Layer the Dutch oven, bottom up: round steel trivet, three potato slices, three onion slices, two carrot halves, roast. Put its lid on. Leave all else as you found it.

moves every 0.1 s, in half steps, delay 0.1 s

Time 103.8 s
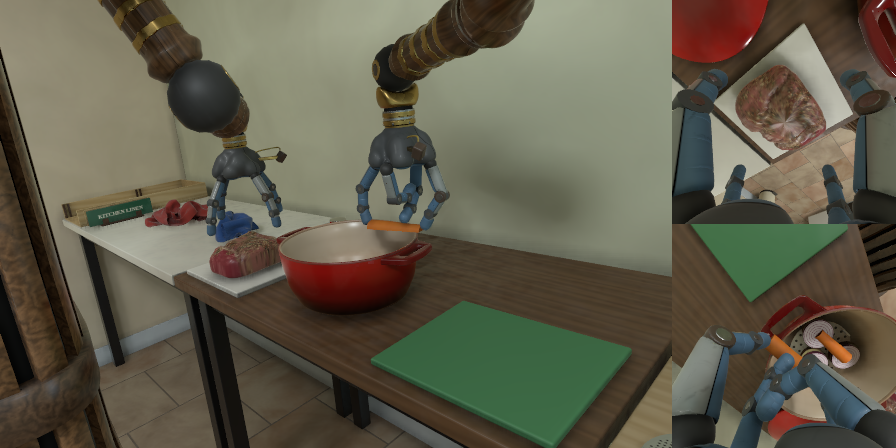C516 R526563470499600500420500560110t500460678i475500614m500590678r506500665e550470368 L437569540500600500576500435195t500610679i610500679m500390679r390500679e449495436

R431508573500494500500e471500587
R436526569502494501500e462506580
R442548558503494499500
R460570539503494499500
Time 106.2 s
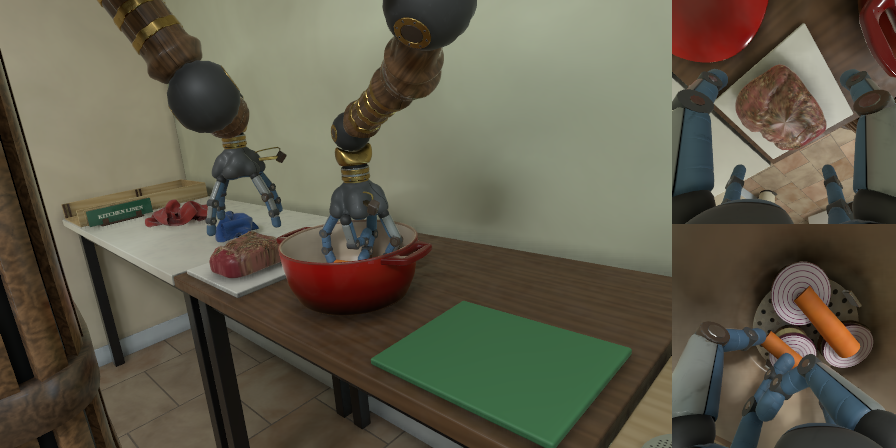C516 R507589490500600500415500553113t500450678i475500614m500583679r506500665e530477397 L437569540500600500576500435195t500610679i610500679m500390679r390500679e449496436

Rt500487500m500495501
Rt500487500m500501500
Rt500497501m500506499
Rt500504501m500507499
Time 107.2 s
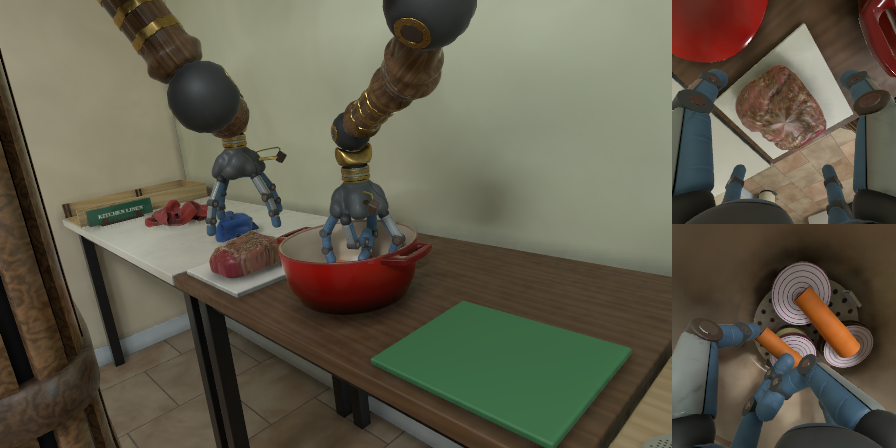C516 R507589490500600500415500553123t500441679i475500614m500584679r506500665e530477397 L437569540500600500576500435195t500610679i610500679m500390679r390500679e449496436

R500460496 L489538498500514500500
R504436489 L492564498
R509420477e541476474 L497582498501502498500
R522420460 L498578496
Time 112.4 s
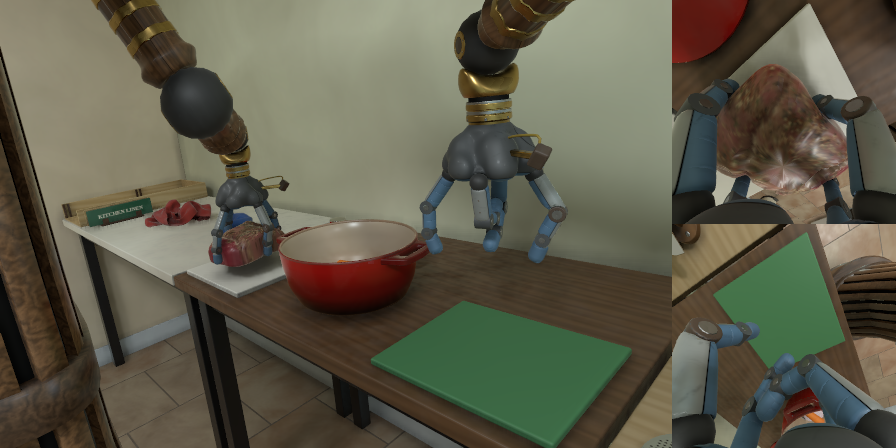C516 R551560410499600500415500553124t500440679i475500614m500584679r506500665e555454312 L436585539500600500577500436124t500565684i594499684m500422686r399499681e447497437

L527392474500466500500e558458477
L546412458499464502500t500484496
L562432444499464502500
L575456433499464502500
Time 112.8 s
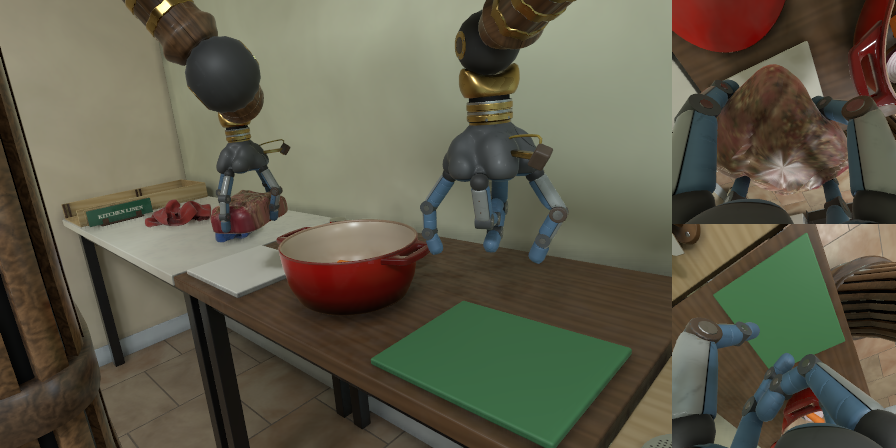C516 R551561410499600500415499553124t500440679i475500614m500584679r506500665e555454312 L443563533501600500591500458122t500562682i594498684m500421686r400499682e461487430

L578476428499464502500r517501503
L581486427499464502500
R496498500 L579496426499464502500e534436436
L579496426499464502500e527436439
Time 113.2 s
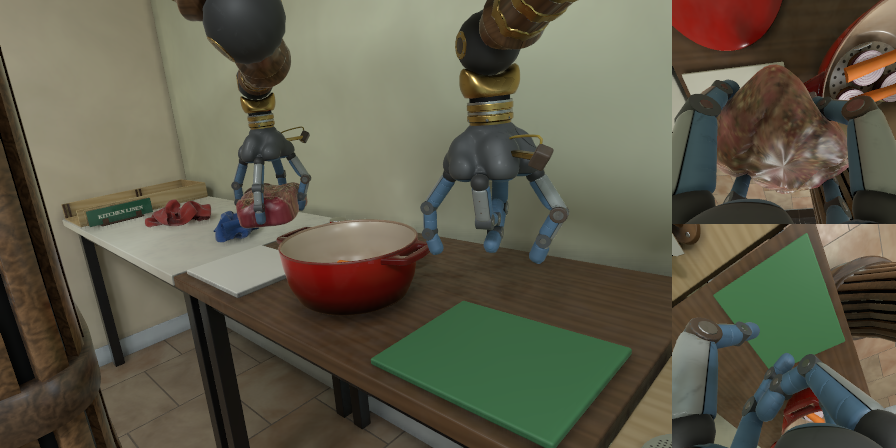C516 R551561410499600500415499553124t500440679i475500614m500584679r506500665e555454312 L461558517500600500599500486121t500562682i593498684m500421686r401498682e473471415

L578492428499466502500e527432446
L580490429500466500500e525430450
L578494428500466500500e521432454
L578502428500464500500r517502503e517440464
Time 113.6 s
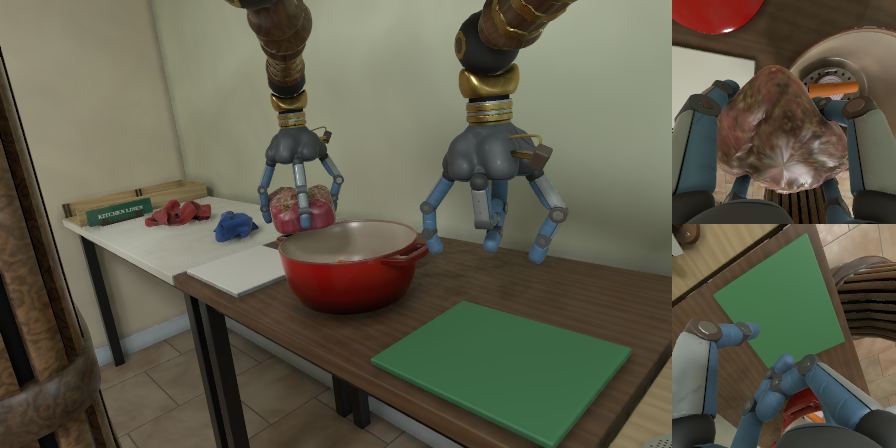C516 R551561410499600500415499553124t500440679i475500614m500584679r506500665e555454312 L479559501500600500599500514121t500562682i593499684m500421686r401498682e478457402

L573518432500464500500e514452473
L559544444500466500500e511474493
L543564460500468500500
L522568478500480500500i483501502
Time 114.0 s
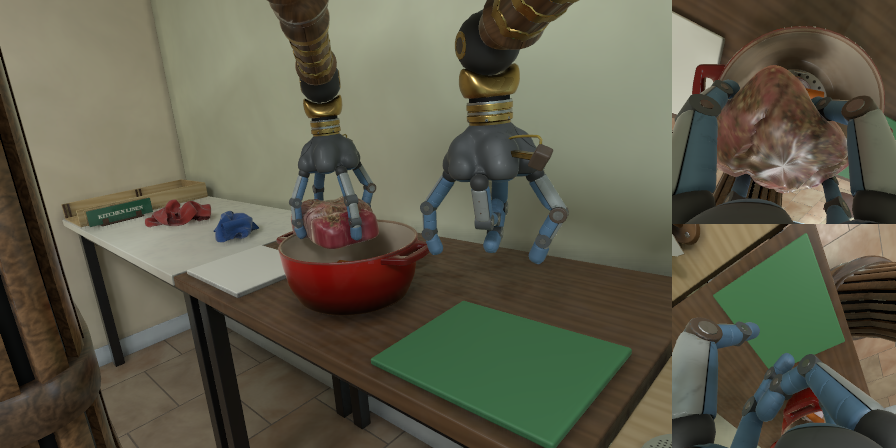C516 R551561410499600500415499553124t500440679i475500614m500584679r506500665e555455312 L496566486500600500591500541121t500562682i593499684m499421686r401499682e481447395

L508558491
L498540499498498499500
L496524500
L496514500
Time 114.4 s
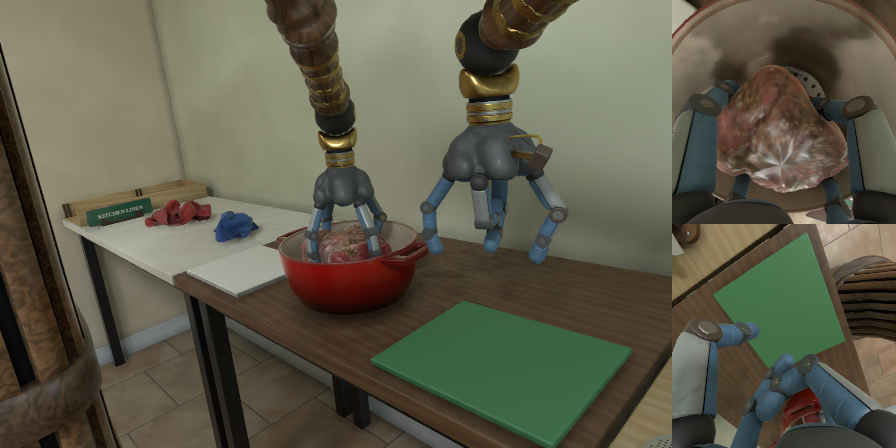C516 R551561410499600500415499553124t500440679i475500614m500584679r506500665e555455312 L500581483499600500587501549121t500562682i593499684m499421686r401499682e480452399

L496510500
L497504498
L496500500
hold
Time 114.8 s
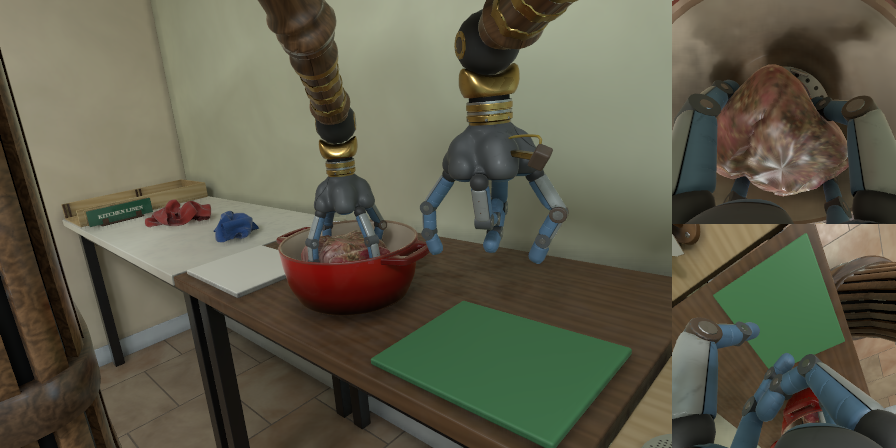C516 R551561410499600500415499553124t500440679i475500614m500584679r506500665e555454312 L499584483499600500587501549120t500561682i593499684m499421686r401499682e479454401

hold
L497504501501500498500t500511498i488501495m501500494r519501496
Lt500533495i492502493m501490491r516501495
L496492500t500542493i497502493m501483490r511501495
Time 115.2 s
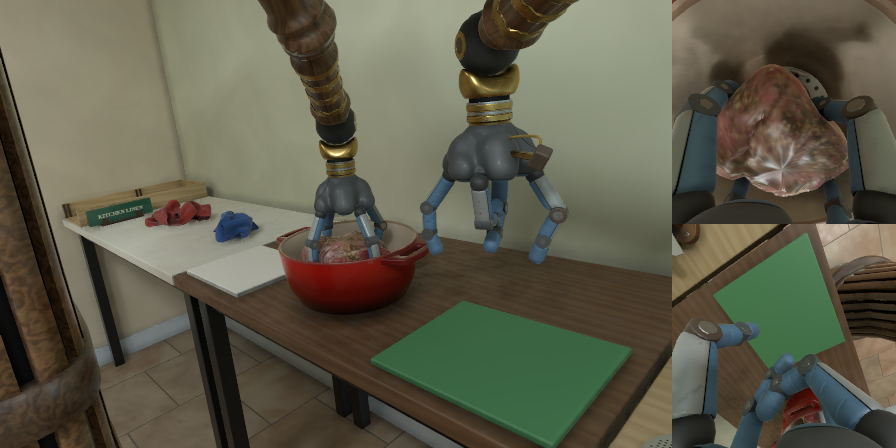C516 R551561410499600500415499553124t500440679i475500614m500584679r506500665e555455312 L499585483499600500587501550124t500564682i593499683m499421685r402499681e479454401

L497480501t500537494i503501497m500476493r504501499
L499474502t500520499i509501500m500478499r497500502
L497468501t500506503i513500502m500483502r492500504
L497456501t500499504i513500502m500492503r492500503
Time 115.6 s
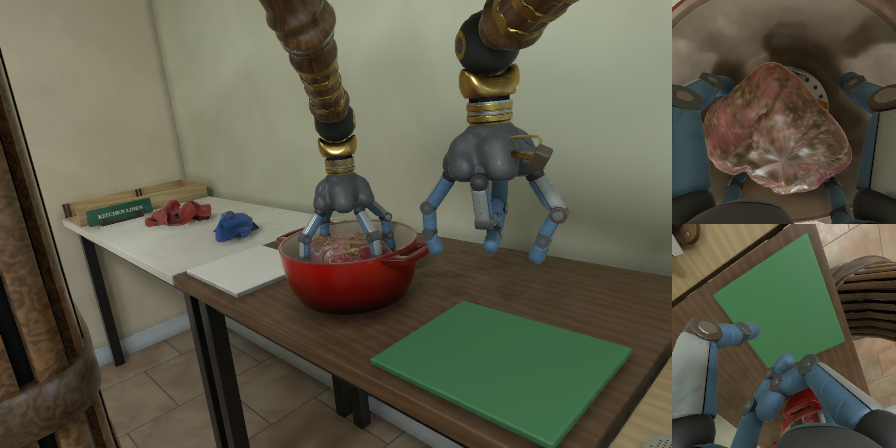C516 R551561410499600500415499553124t500440679i475500614m500584679r506500665e555455312 L500583483500600500587500550191t500609675i600501676m500398676r400500676e480453400

L496444502t500501502i507499502r493500502
L497432501t500501500i500499501
L496426500t500501500i497499501r499500500
L498438499i498500501
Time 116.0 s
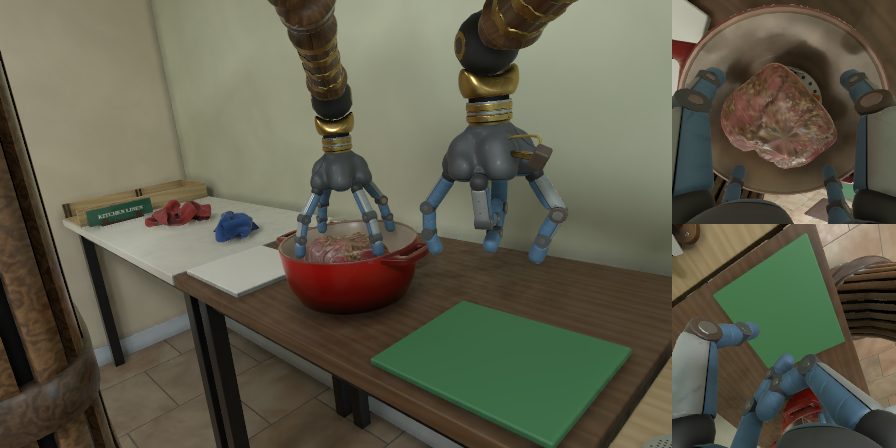C516 R551561410499600500415499553124t500440679i475500614m500584679r506500665e555455312 L499570483500600500587500549195t500610679i612500678m500390678r390500679e481446396

L498458499
L497480501
L497494501
hold
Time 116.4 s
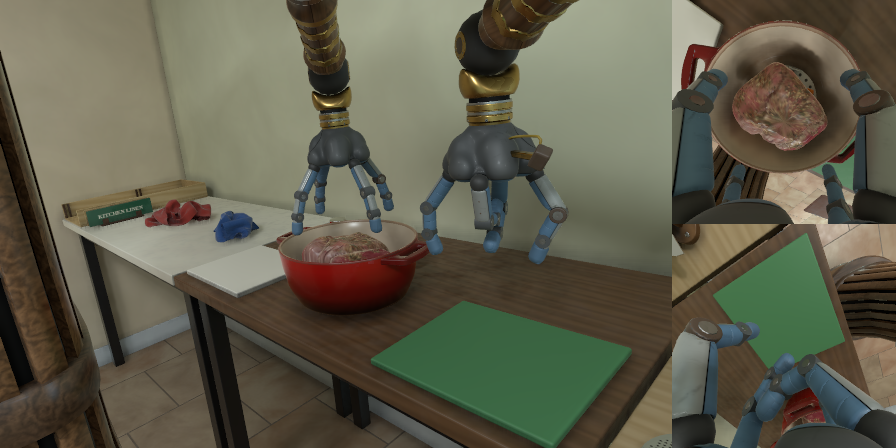C516 R551561410499600500415499553124t500440679i475500614m500584679r506500665e555455312 L499561483500600500587500549195t500610679i610500679m500390678r391500679e483440393

L497498501
hold
hold
L497502521t500494500i494500500m500507500r505500500
L494506545t500489500i489500500m500512500r511500500
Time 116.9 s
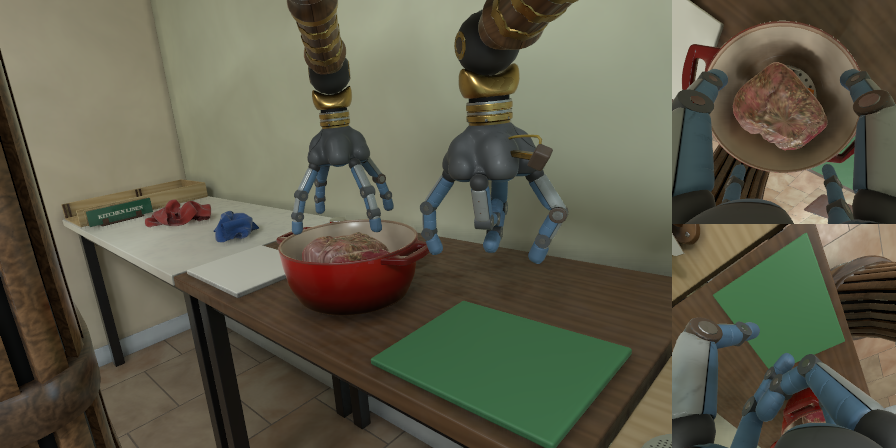C516 R551561410499600500415499553124t500440679i475500614m500584679r506500665e555455312 L499560483500600500587500549195t500610679i610500679m500390678r391500679e483440393

L494508573t500489500i488500500m500512500r512500500
L493510594t500491500i489500500m500512500r511500500
L491508604t500494500i489500500m500512500r511500500
L492504607t500495500i489500500m500512500r511500500
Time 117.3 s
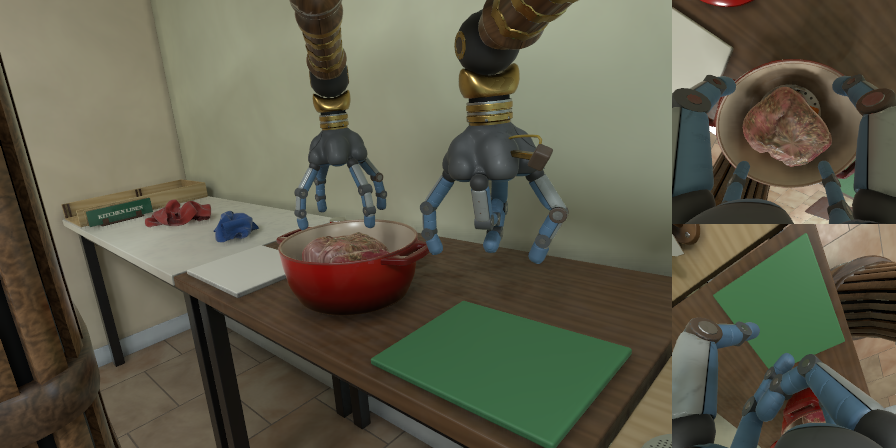C516 R551561410499600500415499553124t500440679i475500614m500584679r506500665e555455312 L499562498499600500587500549175t500598679i597500679m500403679r403500679e487445406

L492502607t500495500i489500500m500512500r511500500
L492500607t500493500i489500500m500512500r511500500
L492498607t500492500i489500500m500511500r511500500
L492500607t500491500i496500500m500505500r504500500
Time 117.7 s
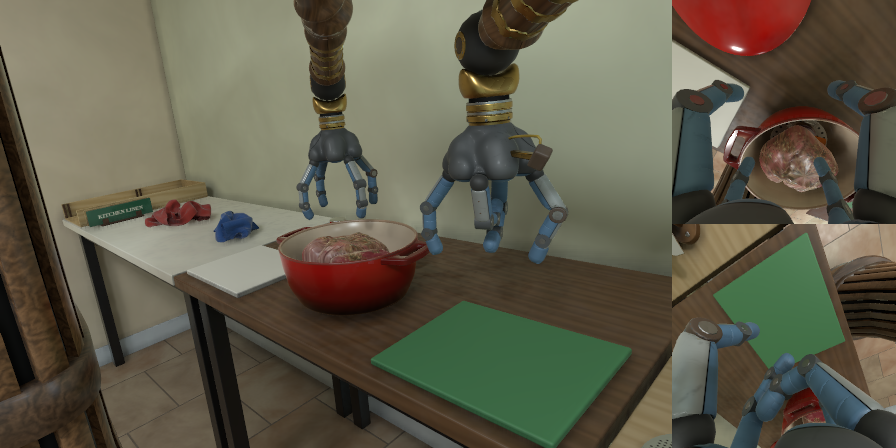C516 R551561410499600500415499553124t500440679i475500614m500584679r506500665e555455312 L498563523499600499587501549153t500590679i584500679m500418679r416500679e491450428

L492504607t500491500i496500500m500504500r504500500
L492508607t500491500i496500500r504500500
L490514606t500502500i497500500m500504500r503500500
L491522604t500497500i489500500m500511500r511500500
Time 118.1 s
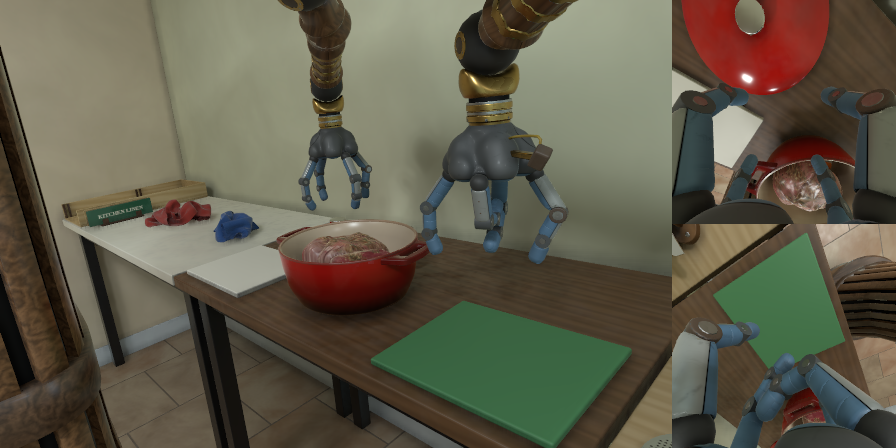C516 R551561410499600500415499553124t500440679i475500614m500584679r506500665e554455312 L496565547499600499587501549135t500579679i577500679m500424679r423500679e491454451

L494528604i499500500m499500500r501500500
L493534601t500495499m500498500e463510616
L494536596t500497500e457508614
L493534589t500498500e450510607
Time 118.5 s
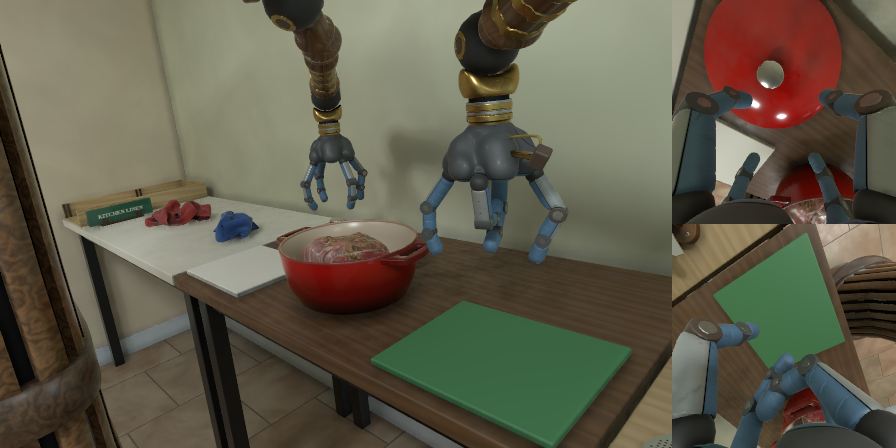C516 R551561410499600500415499553124t500440679i475500614m500584679r506500665e554454312 L495571570499600499587502549129t500577679i573500679m500428679r427500679e485457476

L495528567
L497518545m500499500
L499506521
hold
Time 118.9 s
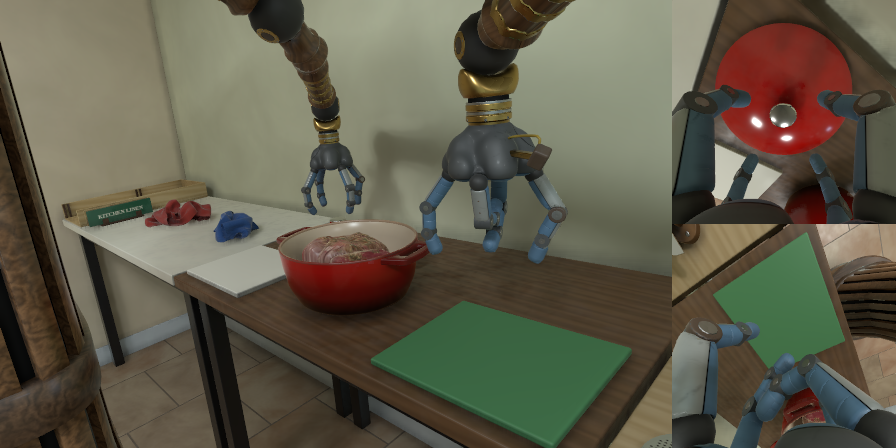C516 R551561410500600500415500553124t500440679i475500614m500584679r506500665e554454312 L494578586499600499587501549129t500575679i574500679m500426679r426500679e475459495

L501496498
hold
hold
hold
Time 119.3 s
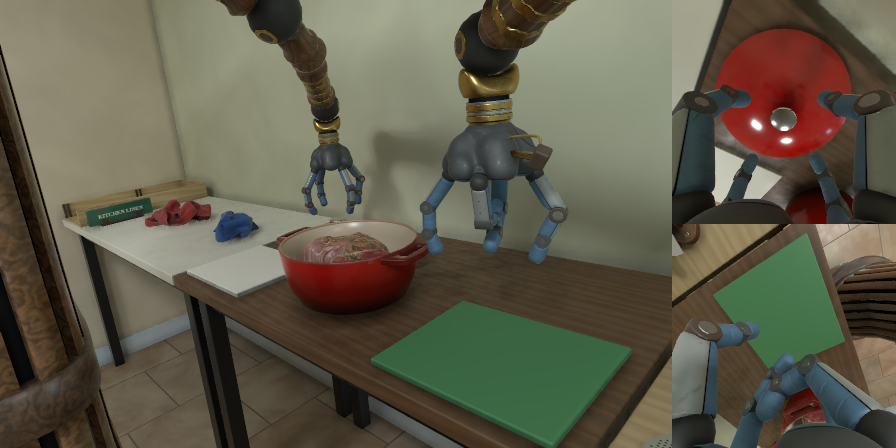C516 R551561410499600500415499553124t500440679i475500614m500584679r506500665e554454312 L494578586500600500587500549130t500575679i574500679m500426679r426500679e475459496

L497518501t500495500i495500500m500506500r505500500
L497538501t500489500i489500500m500511500r511500500
L495548501t500488500i488500500m500512500r512500500
L495548501t500488500i488500500m500512500r512500500
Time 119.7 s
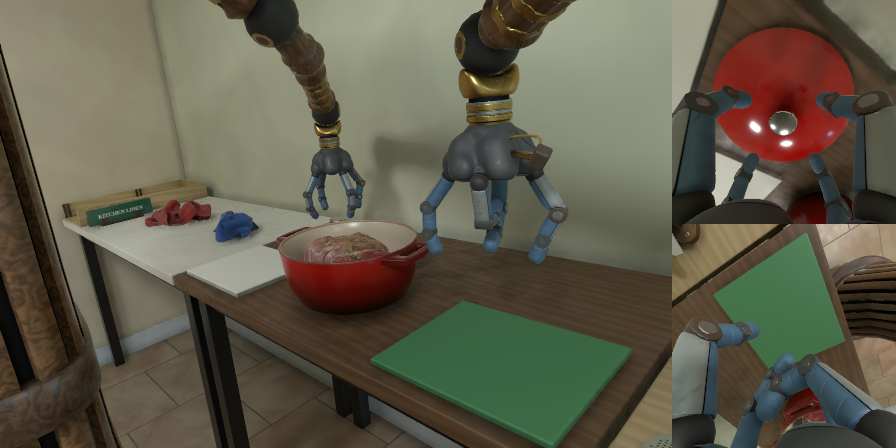C516 R551561410499600500415499553124t500440679i475500614m500584679r506500665e554454312 L494582587500600500587500549121t500570679i571500679m500430679r429500679e472461498

L496538500t500488500i488500500m500512500r512500500
L496524500t500489500i488500500m500512500r512500500
L498508499t500495499i493500499m500506499r507500499
Lt500498500i498500500m500501500r502500500
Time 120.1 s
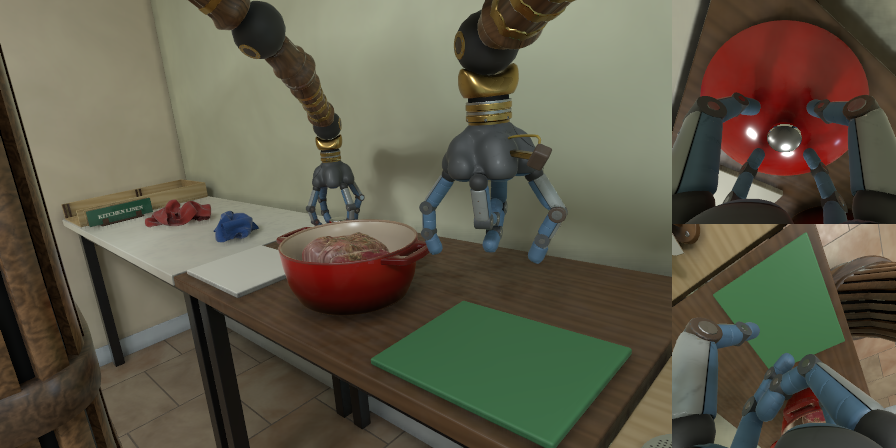C516 R551561410499600500415499553124t500440679i475500614m500584679r506500665e554454312 L494591587499600500587501549092t500555679i556500679m500444679r444500679e464464504

Lt500498499i497500499m500502499r503500499
L497498498t500492498i490500497m500510498r510500497
Lt500498500i497500500m500502500r503500500
Lt500494501i494500501m500505501r506500501
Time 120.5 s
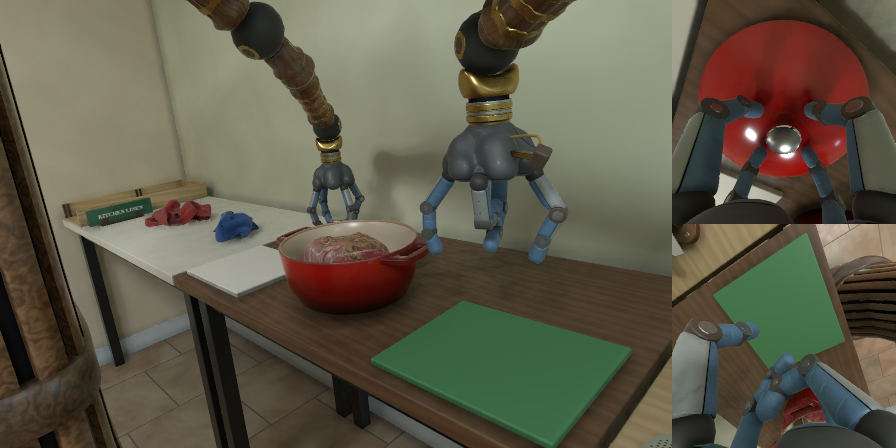C516 R551561410499600500415499553124t500440679i475500614m500584679r506500665e554454312 L494591587500600500587500549083t500551678i551500678m500449678r449500678e464465504

Lt500491502i492500502m500507502r508500502
Lt500489501i489500501m500510501r511500501
Lt500487500i488500500m500512500r512500500
Lt500486500i487500500m500513500r513500500
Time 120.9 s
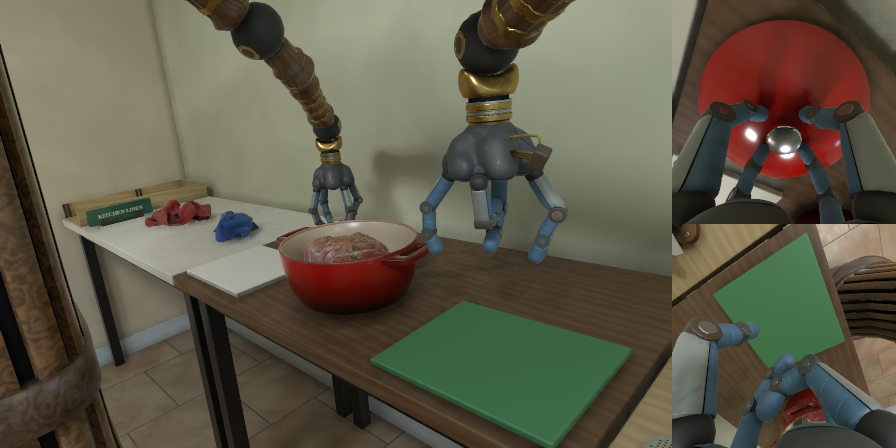C516 R551561410499600500415499553124t500440679i475500614m500584679r506500665e554454312 L494592587500600500587500549065t500541680i542500679m500456679r458500679e464465504

Lt500486500i487500500m500513500r513500500
Lt500487500i487500500m500513500r513500500
Lt500493499m500513499
Lt500499499i493500499m500503499r502500499
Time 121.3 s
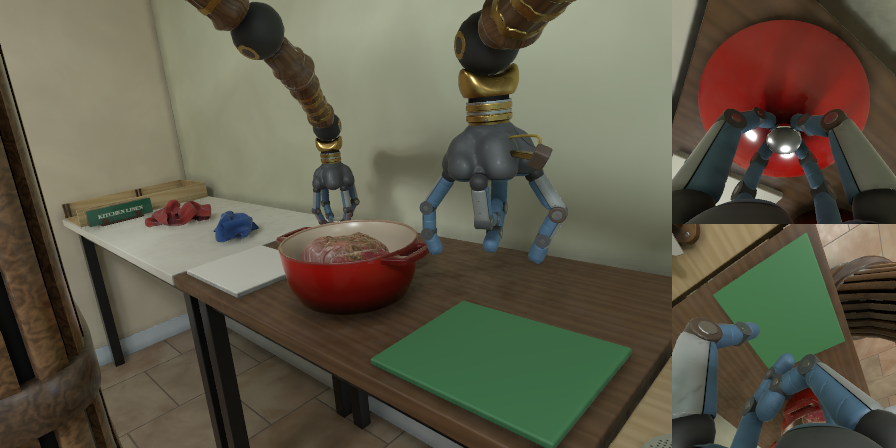C516 R551561410499600500415499553124t500440679i475500614m500584679r506500665e554454312 L494592587500600500587500549036t500526680i528500680m500471680r472500680e464465504

Lt500493497i494500497m500507497r507500497
Lt500487494i486500492m500513492r515499492
Lt500482491i480500489m500521489r523499488
Lt500483491i479500488m500522488r523500488
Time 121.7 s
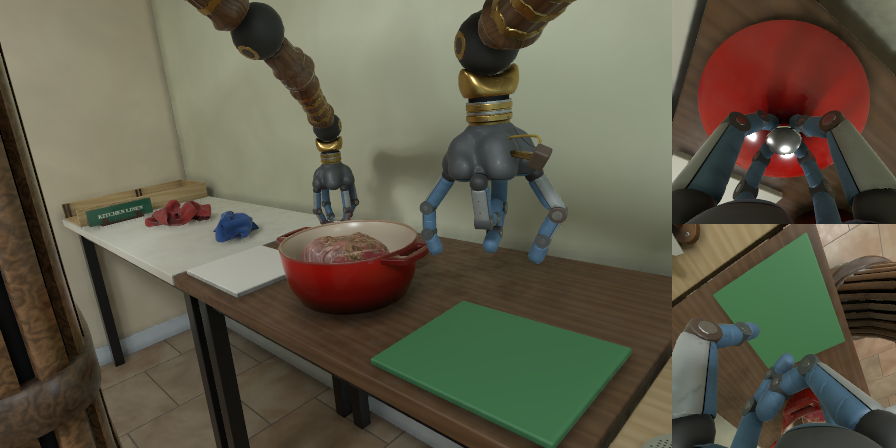C516 R551561410499600500415499553124t500440679i475500614m500584679r506500665e554454312 L494592587500600500587500549031t500524680i524500679m500473679r474500679e464465504

Li480501489
Lr521501489
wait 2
L495484497
L496474495
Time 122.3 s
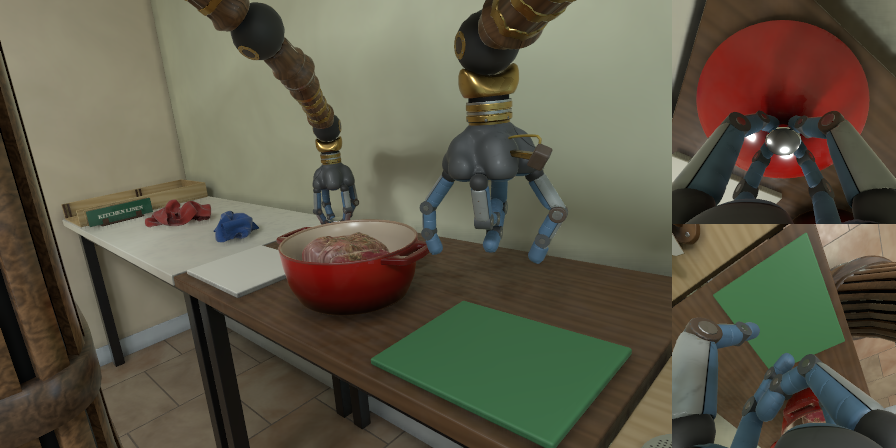C516 R551561410499600500415499553124t500440679i475500614m500584679r506500665e554454312 L494592587500600500587500549029t500523679i523499678m500474679r476500679e464465504

L497462493
L501448491e532478482
L502434485e543472472
L503408479e552470459
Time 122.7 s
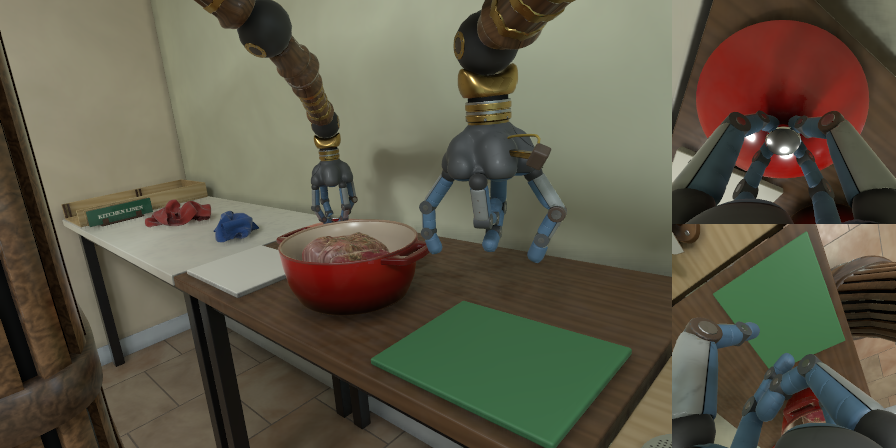C516 R551561411499600500415500553124t500440679i475500614m500584679r506500665e554454312 L493588586500600500587500550029t500523679i523500678m500474679r476500679e469463499

L502394469e557466448
L504392463e556462445
L502398450e553464439
L503404441e547466433
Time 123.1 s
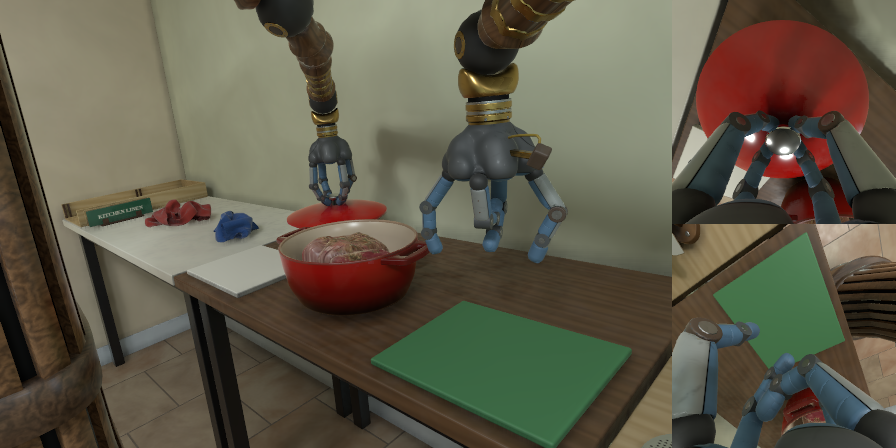C516 R551561410499600500415500553124t500440679i475500614m500584679r506500665e554454312 L494570580501600500587499549029t500523679i523500678m500474679r476500679e482456485

L505418426e540470426
L503434413e534476420
L504450404e525482415
L504462400e519484414
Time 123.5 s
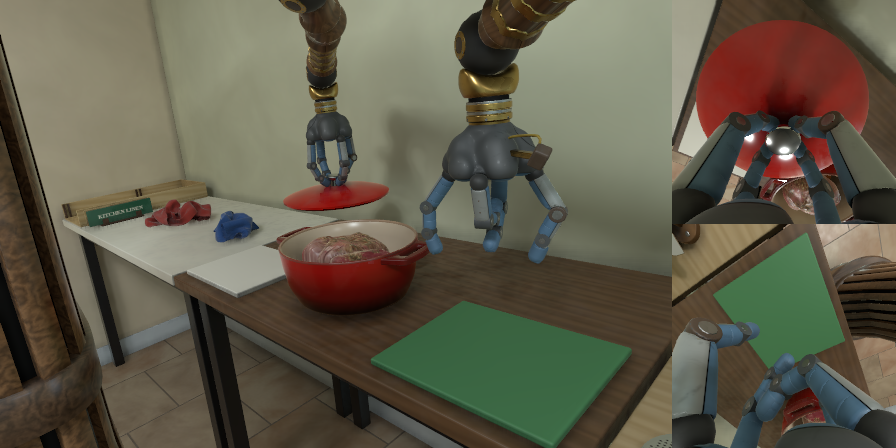C516 R551561410499600500415499553124t500440679i475500614m500584679r506500665e554454312 L495554564501600501587499549029t500523679i523500678m500474679r476500679e492450464

L505474398e513486412
L503482397e506490413
L505486398e500490414
L505488398e497486416
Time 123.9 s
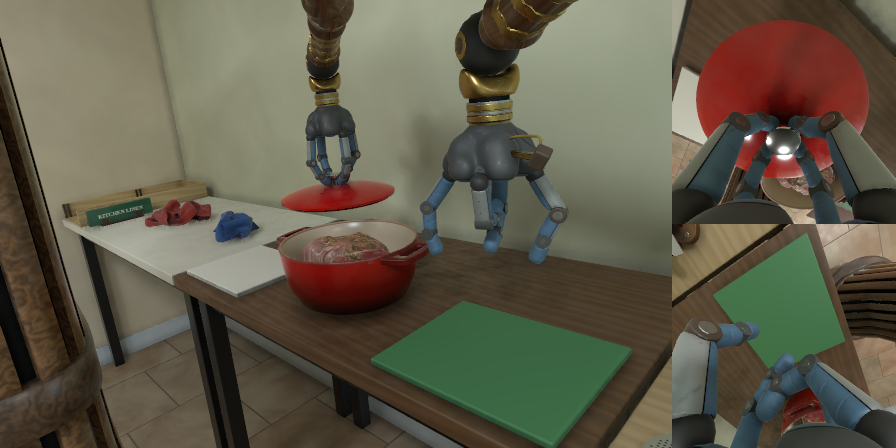C516 R551561410499600500415499553124t500440679i475500614m500584679r506500665e554454312 L497551542501600501587499549029t500523679i523500678m500474679r476500679e494448442

L503488397e494484417
L502486399e491482418
L505488398e487480417
L505488398e483478420
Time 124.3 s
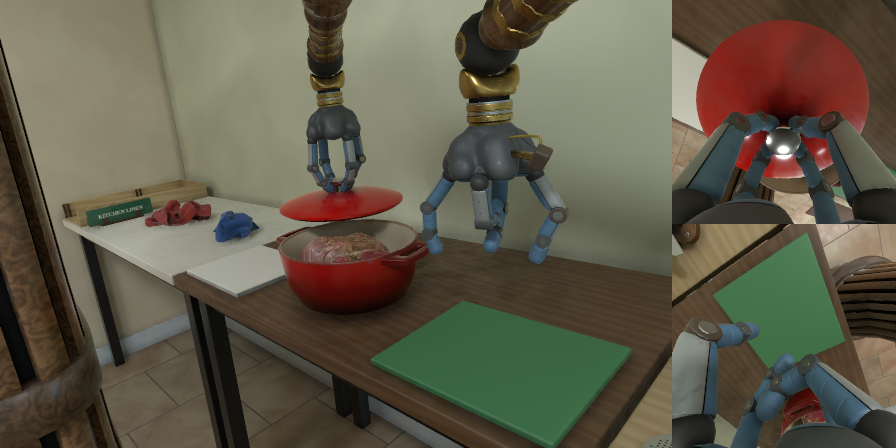C516 R551561410499600500415499553124t500440679i475500614m500584679r506500665e554454312 L498551519500600501587499549029t500523679i523500678m500474679r476500679e492445420

L504488400e481476423
L501488405e479474429
L503490418e479478441
L500492434e481484454
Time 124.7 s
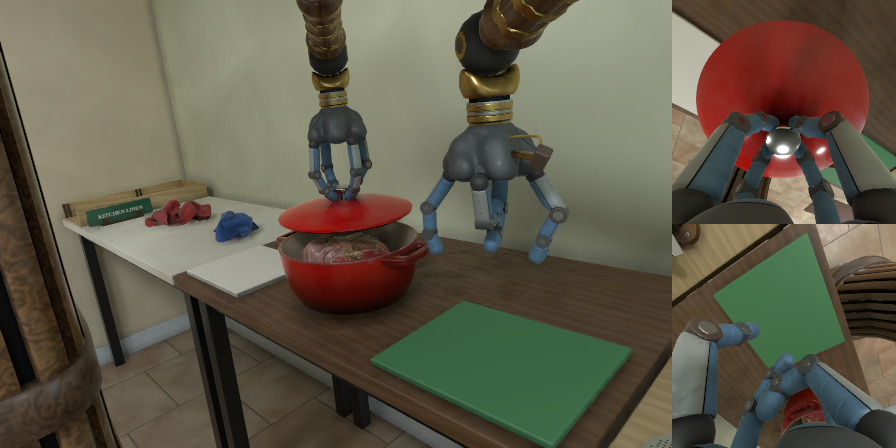C516 R551561410499600500415499553124t500440679i475500614m500584679r506500665e554454312 L500551496500600501587499549029t500523679i523500678m500474679r476500679e486441400

L500494453e489488472
L500494469e495490485
L499492486e501494498
Le504494505
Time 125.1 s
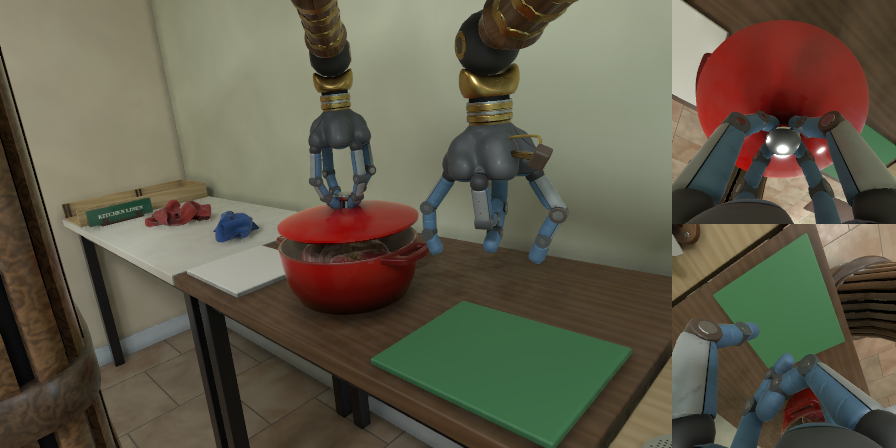C516 R551561410499600500415499553124t500440679i475500614m500584679r506500665e555454312 L501553485500600500587500550029t500523679i523500678m500474679r476500679e482439392

hold
hold
L496486500
hold
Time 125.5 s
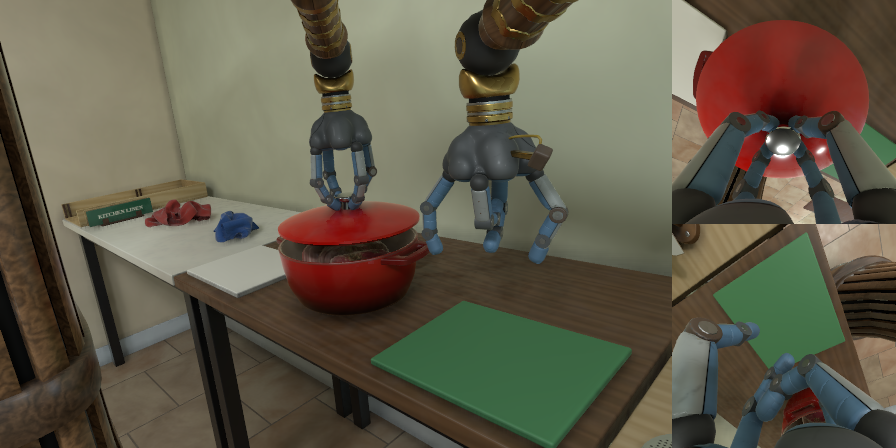C516 R551561410499600500415499553124t500440679i475500614m500584679r506500665e554454312 L501553484500600500587500549029t500523679i523500678m500474679r476500679e482439391

hold
L496484500
hold
hold
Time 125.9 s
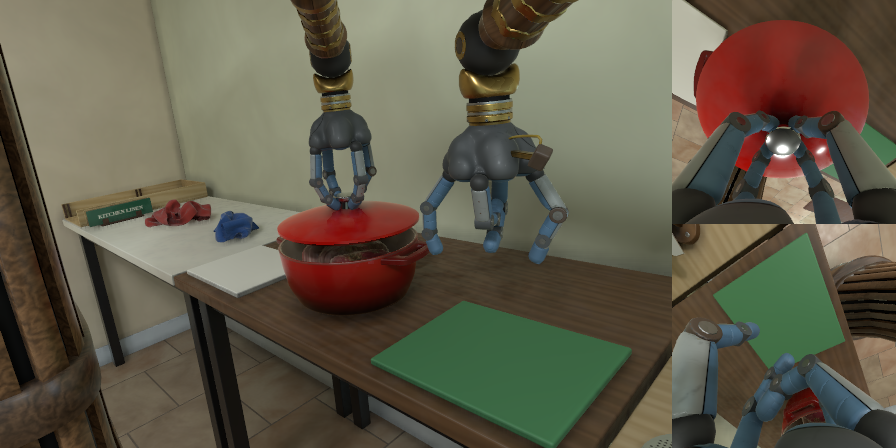C516 R551561410499600500415499553124t500440679i475500614m500584679r506500665e554454312 L501553484500600500587500549029t500523679i523500678m500474679r476500679e482439391

hold
L496494500501502494500
L496500500503502488500
L494504499503500488500
L492506498502500489500
